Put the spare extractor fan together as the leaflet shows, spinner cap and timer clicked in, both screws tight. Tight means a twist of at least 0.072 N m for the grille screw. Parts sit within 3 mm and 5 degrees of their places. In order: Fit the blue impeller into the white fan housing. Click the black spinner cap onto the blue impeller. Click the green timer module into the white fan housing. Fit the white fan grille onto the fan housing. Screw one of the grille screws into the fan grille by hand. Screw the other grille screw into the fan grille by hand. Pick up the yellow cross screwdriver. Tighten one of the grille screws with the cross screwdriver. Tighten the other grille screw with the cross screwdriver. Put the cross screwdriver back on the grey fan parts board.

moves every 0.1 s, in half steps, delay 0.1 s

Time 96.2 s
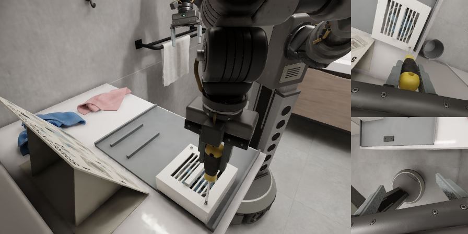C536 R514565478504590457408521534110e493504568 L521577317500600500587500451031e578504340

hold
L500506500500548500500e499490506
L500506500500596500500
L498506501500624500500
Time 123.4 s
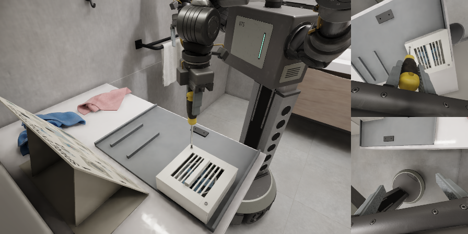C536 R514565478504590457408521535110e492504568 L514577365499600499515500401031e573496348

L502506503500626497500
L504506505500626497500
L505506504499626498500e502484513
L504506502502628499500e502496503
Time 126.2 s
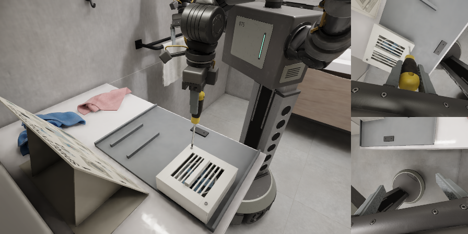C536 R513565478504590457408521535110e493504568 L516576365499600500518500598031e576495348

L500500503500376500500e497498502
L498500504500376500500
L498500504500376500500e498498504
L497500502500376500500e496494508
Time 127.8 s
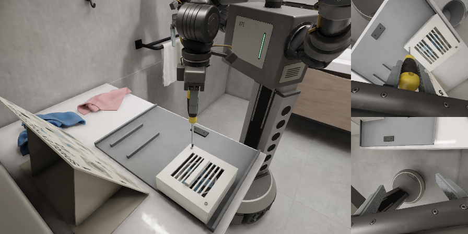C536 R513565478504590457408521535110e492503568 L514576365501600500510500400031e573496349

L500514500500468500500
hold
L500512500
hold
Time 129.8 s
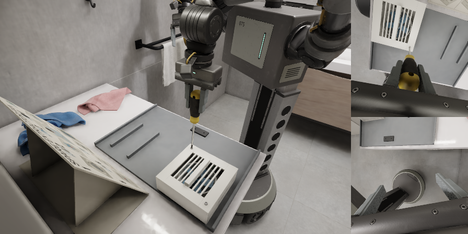C536 R514565478504590457408521535110e492503568 L516577366499600500434500575031e575492350

L502508496502626499500
L501508494502626499500e501506494
L499508496502626499500
L499508496503626500500e501506494
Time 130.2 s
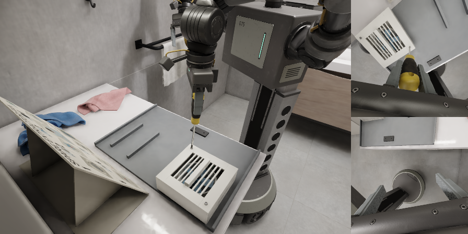C536 R514565478504590457408521534110e492503568 L516577365500600499513501599031e576493350

L499508498503622500500e498508494
L499508498502596499500
L500500500500470500500e500498503
hold
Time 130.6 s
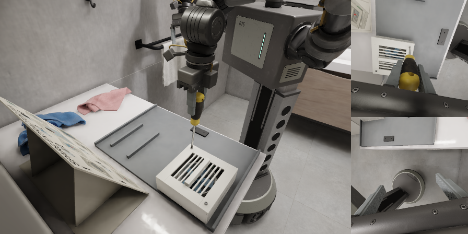C536 R514565478504590457408520535110e492503568 L516577364500600500573501569031e576493350

hold
L500500500
hold
L500500500500500500500
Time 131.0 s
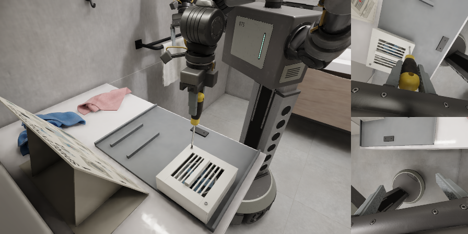C536 R513565478504590457408521535110e493504568 L516577365500600500550501587031e576492350

L500504500500504500500
L498506501502510499500
L500506500502522499500
L500506500502532499500
L500506500503538500500
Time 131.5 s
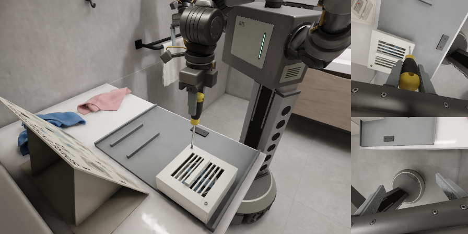C536 R514565478504590457408521535110e493504568 L516577365500600500558500581031e575492351

L500506500502536499500e498506494
L500506500502528499500
L500500500500494500500e501498502
hold
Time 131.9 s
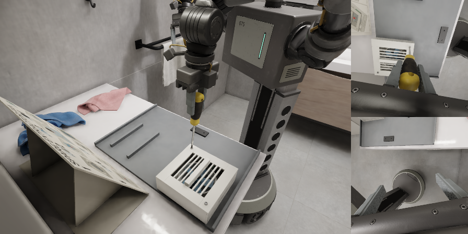C536 R513565478504590457408521535110e492503568 L516577364500600500572500569031e575492350

hold
hold
hold
L500490500500496500508
L498480504499486498500
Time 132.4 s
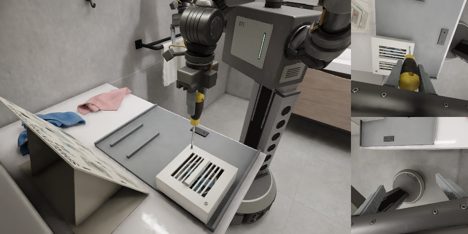C536 R513565478504590457408521535110e493504568 L516577364500600500567501574031e576492351

L495476516496458495500
L493482530496430491500
L490490540496406488500
L488494544496396485500e456498538
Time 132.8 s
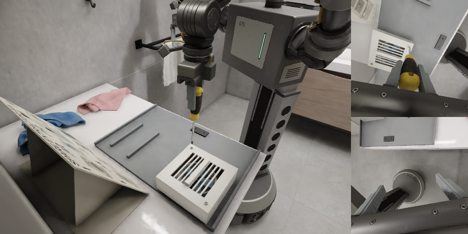C536 R514565478504590457408520535110e493503568 L515573368504600498539500592032e571491355

L491498542498394484500e462498536
L495498536501394484500e472500526
L499502528505396486500e487510502
L503504523506396488500e500520480
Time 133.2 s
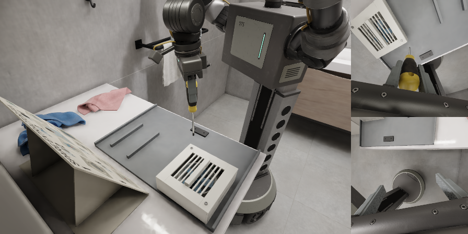C536 R513565478504590457408521535110e492503568 L513573376514599505467500594032e565491360

L509510516507398490500e517524459
L514514509510400490500e534530442
L521518504512402493500e549542425
L527522502514402495500e562556413
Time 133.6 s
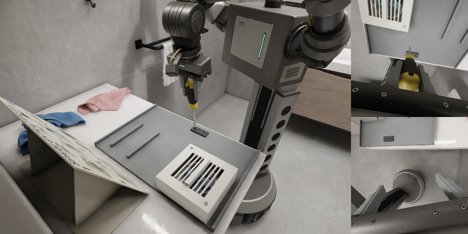C536 R513565478504590457408521534110e492503568 L515575379512597520414500551032e570497350

L533526500513404498500e575564410
L536530501513406498500e581564415
L541536504513408500500e585576420
L540536507512410503500e585570433
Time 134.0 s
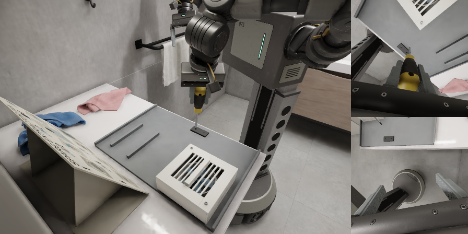C536 R513565478504590457408521534110e492503568 L521581379496595532401500488032e585511333

L543540510511412504500e583562447
L540540513511416504500e571546461
L535536513509432506500e550534477
L524530512506450505500
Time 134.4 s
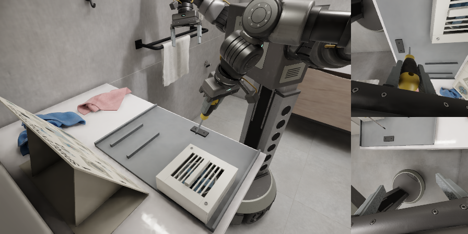C536 R514565478504590457408521534110e492503568 L529589381474592530424500435032e599521324

L513526508504472502500
L507526502502488499500
L511522494498496497500
L519518485495498494500
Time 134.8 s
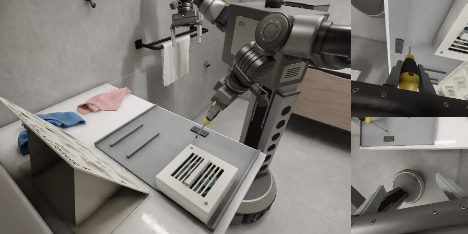C536 R513565478504590457408521535110e492503568 L532594382468591527437500423032e601524323

L529524478493500490500
L531530474492502489500
L535538471489502486500
L537544469488500484500
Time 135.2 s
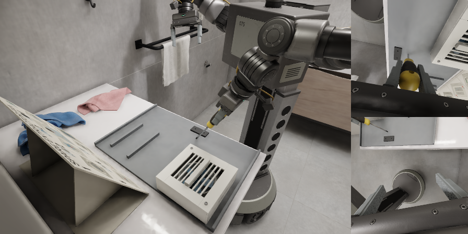C536 R514565478504590457408520534110e492503568 L538598378472593522437500422032e603525322

L537550469487500482500
L535556471487500482500
L535558473487500482500e478504504
L533558475487500482500e472500506
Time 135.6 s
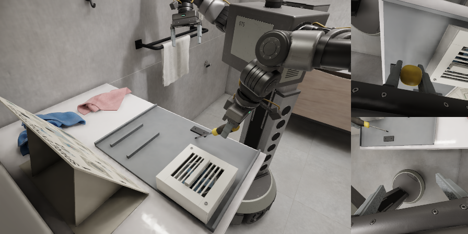C536 R513565478504590457408521535110e493504568 L545608372483597514437500422032e600527322

L529558478486500485500e466504508
L524558482486500485500e462518503
L519554485489500486500e459522506
L513550488489500486500e454516510
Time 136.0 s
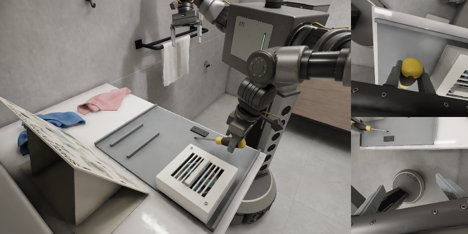C536 R513565478504590457408520535110e492503568 L550620368492600506437500422032e594530323

L510544493492500489500
L506534495491500492500
L503518498
hold
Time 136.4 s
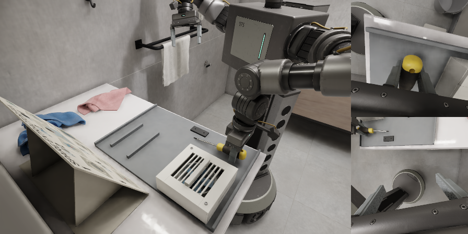C536 R513565478504590457408521535110e493504568 L552628366500600500437500422032e587533325

hold
hold
L501500502500500500510
hold
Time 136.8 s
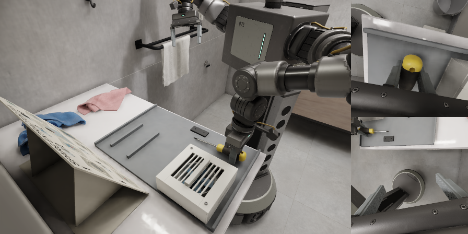C536 R513565478504590457408521535110e493504568 L552628366500600500437500422034e587533325

hold
hold
L500498500
hold
L500494500
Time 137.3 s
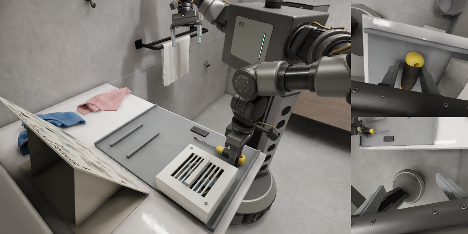C536 R513565478504590457408521535110e493504568 L552628366500600500437500422042e587533325

L500484500
L500466500
L500442500
L500420500500500500518
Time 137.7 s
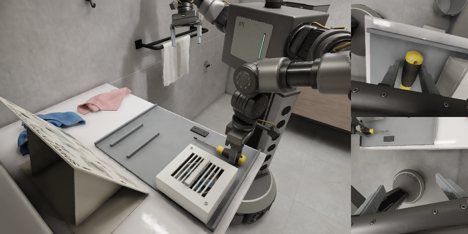C536 R513565478504590457408521535110e493504568 L552624366500600500437500422042e589529325

L500400500e527430512
L500396500e531418517
L500404500e530420520
L501428502e523442517
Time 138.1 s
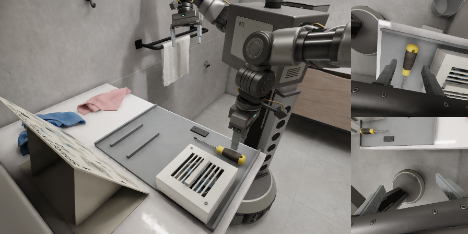C536 R513565478504590457408521535110e492503568 L552604366499600500437499422060e596514328

L500454500e514466512
L500476500e506486505
L499490498
hold
